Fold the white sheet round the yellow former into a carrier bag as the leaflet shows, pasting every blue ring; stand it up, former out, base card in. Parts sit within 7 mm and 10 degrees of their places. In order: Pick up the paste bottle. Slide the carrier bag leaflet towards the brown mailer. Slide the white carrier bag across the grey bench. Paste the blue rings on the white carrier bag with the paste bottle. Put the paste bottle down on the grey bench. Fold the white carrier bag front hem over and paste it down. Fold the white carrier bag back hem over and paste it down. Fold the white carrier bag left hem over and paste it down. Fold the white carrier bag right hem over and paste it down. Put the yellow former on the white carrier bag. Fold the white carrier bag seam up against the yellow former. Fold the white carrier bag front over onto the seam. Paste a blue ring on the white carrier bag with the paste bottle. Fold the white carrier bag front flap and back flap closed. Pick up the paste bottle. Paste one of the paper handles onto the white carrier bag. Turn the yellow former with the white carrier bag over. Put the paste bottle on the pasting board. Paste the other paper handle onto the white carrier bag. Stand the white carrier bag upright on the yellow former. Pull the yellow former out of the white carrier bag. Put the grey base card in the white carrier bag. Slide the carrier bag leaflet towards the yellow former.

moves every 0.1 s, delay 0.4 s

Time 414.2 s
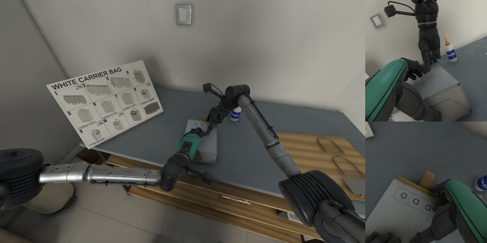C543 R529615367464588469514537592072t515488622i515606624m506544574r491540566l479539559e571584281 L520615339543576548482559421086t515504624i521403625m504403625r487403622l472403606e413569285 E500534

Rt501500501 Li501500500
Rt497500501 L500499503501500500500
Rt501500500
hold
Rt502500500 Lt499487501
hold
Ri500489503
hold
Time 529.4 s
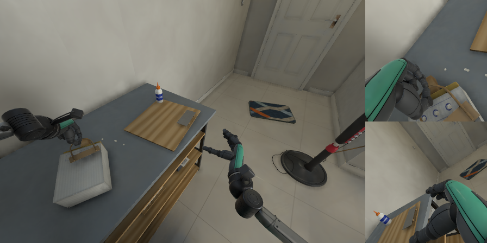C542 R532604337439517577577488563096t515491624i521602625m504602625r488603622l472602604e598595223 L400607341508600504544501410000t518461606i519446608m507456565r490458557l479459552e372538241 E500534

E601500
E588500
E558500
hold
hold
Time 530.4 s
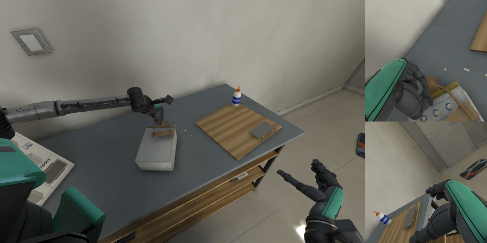C541 R581604307486517597598488516096t515491624i521602625m504602625r488603622l472602604e581596175 L468608375509600500494501400000t518461606i519446608m507456565r490458557l479459552e394539303 E530534

L499501511501510496500
L498502514501512495500
L498502514502513494500
L498501513502513494500
L498502512501511495500
L499506508498507497500
L500511503494502499500
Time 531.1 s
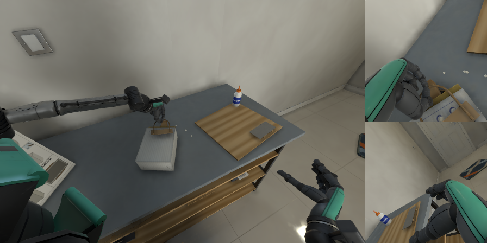C541 R581604307486517597598488516096t515491624i521602625m504602625r488603622l472602604e581596175 L468608380514599500480503402000t518460606i519446608m507456565r490458557l479459552e393539302 E530534

L500512501495500500500
L500509500
L500507499
L500505500
L500503500
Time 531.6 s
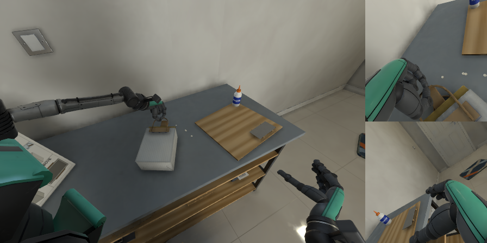C541 R581604307486517597598488516096t515491624i521602625m504602625r488603622l472602604e581596175 L468612384520598494467500406000t518460606i519446608m507456565r490458557l479459552e395539304 E530534

L500503500
hold
hold
hold
L500500499
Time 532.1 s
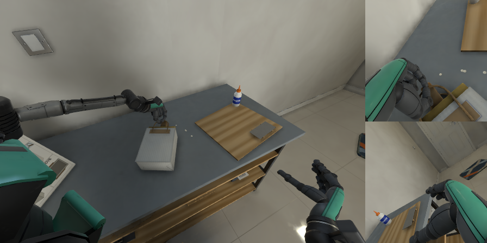C541 R581604307486517597598488516096t515491624i521602625m504602625r488603622l472602604e581596175 L468615384520598493467500406000t518460606i519446608m507456565r490458557l479459552e395540305 E530534

hold
hold
L500501500
L500501499t500499500i500502499
Lt499500500i500501500
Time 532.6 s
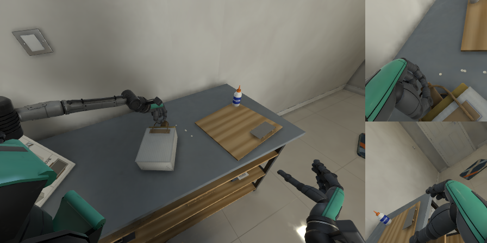C541 R581604307486517597598488516096t515491624i521602625m504602625r488603622l472602604e581596175 L468615384520598493467500406000t518460606i519446608m507456565r490458557l479459552e395540305 E530534

Lt500501500i500499500
Lt500502500i500498500
Lt500503500i500497500
Lt500507500i499493500m500501504r500502502l500501502
Li499493500m500500506r500501504l500501504
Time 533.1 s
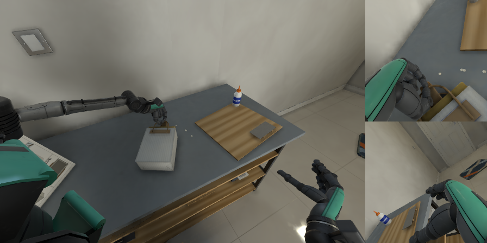C541 R581604307486517597598488516096t515491624i521602625m504602625r488603622l472602604e581596175 L468615384520598493467500406000t518461607i519446608m507456565r490458557l479459552e395540305 E530534

Lm500500506l500501503
Lm500500505r500500502
Lr500500502l500500502
L499497500m500500502r500500502
L498493501r500500502
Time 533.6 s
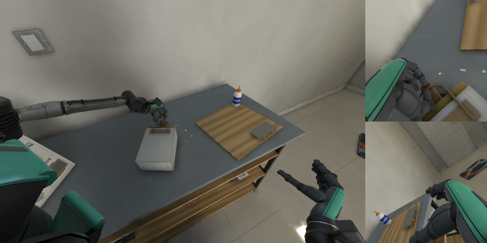C541 R581604307486517597598488516096t515491624i521602625m504602625r488603622l472602604e581596175 L468615384520598493467500406006t518468606i518438608m507456570r490459561l478460555e395540305 E530534

L498488501r500500502l501500502
L499485500r500500502
L500486500r500500502
Ll500501501
Lr500501501
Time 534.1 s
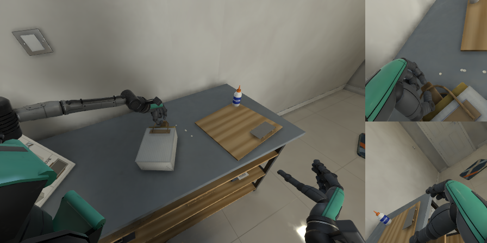C541 R581604307486517597598488516096t515491624i521602625m504602625r488603622l472602604e581596175 L467614384519598493467500406007t518468606i518437608m507456574r490459563l478460557e395540304 E530534

hold
hold
L500500486500495504500t499495500i500505500
L500500473501490508500
L499498468502488509500t500496500i501505500
L498499469502488509500i500503500
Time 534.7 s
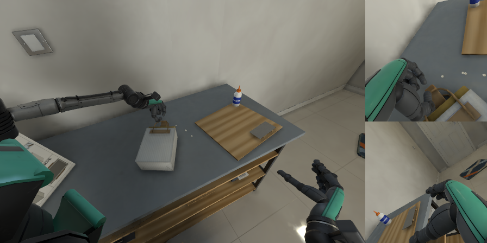C541 R581604307486517597598488516096t515491624i521602625m504602625r488603622l472602604e581596175 L467609384520598493467500405007t518468606i518437608m507456574r490460566l478461560e394539303 E530534

L498500469502488510500
L499501471502489509500t500499500
L499507481501493506500t500501499i500503499
L499513493t500501500i500501500
L500513499t500499500
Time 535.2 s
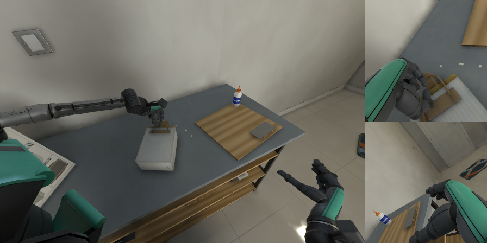C541 R581604307486517598598488516096t515491624i521602625m504602625r488603622l472602604e581596175 L466610369505600499487499401000t518463606i518443608m507456574r490460566l478461560e391539299 E530534

L500509500i500499500
L500507500
L500505500
L500505499
hold
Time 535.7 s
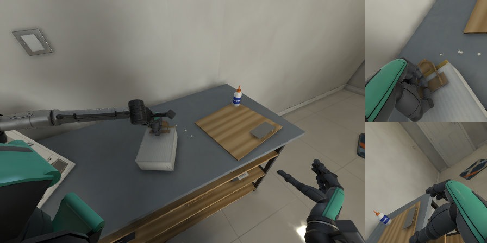C541 R581604307486517597598488516096t515491624i521602625m504602625r488603622l472602604e581596175 L465614364500600500493500400000t518463606i519444608m507456574r490460566l478461560e391540300 E530534

hold
Li499498502
Li499498503
hold
Li499497503
Li499497503
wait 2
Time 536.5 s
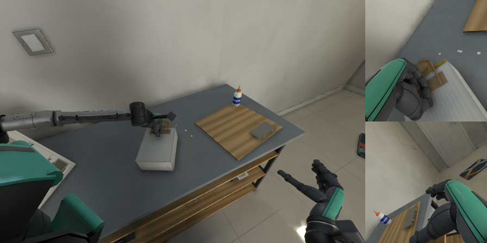C541 R581604307486517598598488516096t515491624i521602625m504602625r488603622l472602604e581596175 L465615365500600500493500400000t518462606i519445607m507456574r490460566l478461560e392540301 E530534

Li499496504
hold
hold
hold
hold
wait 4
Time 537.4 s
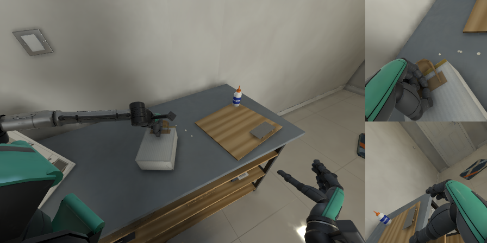C541 R581604307486517598598488516096t515491624i521602625m504602625r488603622l472602604e581596175 L466615365500600501493501400000t518462606i519444608m507456574r490460566l478461560e391540301 E530534

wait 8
Li499496503
hold
hold
Li499497503
hold
hold
hold
hold
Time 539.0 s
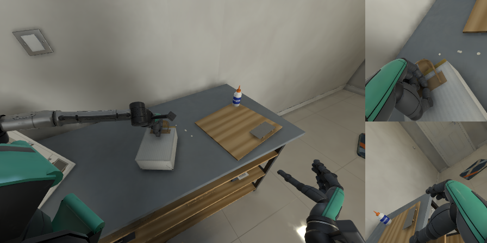C541 R581604307486517598598488516096t515491624i521602625m504602625r488603622l472602604e581596175 L466615365500600501493501400000t518462606i518443608m507456574r490460566l478461560e391540301 E530534

hold
Li499498503
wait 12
Li499497502
hold
hold
hold
hold
hold
hold
hold
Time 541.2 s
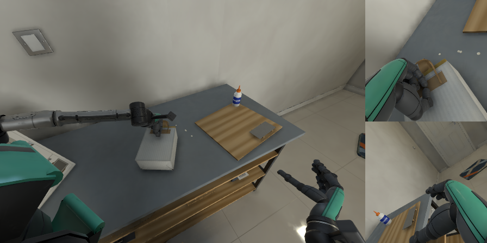C541 R581604307486517598598488516096t515491624i521602625m504602625r488603622l472602604e581596175 L466615365500600501493501400000t518462606i519444608m507456574r490460566l478461560e391540301 E530534

hold
hold
hold
hold
Li499497503
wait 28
Li499498502
hold
hold
Li499498503
hold
hold
hold
hold
Li499497502
hold
hold
Li499497503
hold
hold
hold
hold
hold
hold
hold
hold
hold
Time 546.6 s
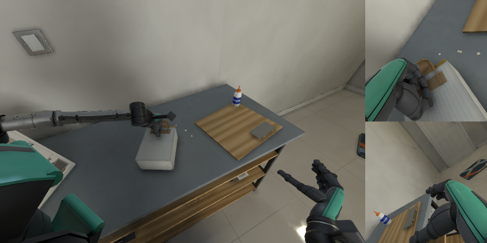C541 R581604307486517598598488516096t515491624i521602625m504602625r488603622l472602604e581596175 L465615365500600501493501400000t518462606i519444608m507456574r490460566l478461560e391540301 E530534

hold
hold
hold
hold
hold
hold
hold
hold
hold
hold
hold
Li499497502
hold
hold
Li499497503
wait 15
Li499498503
hold
hold
hold
hold
hold
hold
Li499497503
hold
hold
L499497499498511500500t500503500i499494502
L499491500497522499500t500509500i498487502
L499486503497527498500t499513500i497481500
L500486505497527497500t499515501i498485498
L500489509497526497500t497513501i499491498
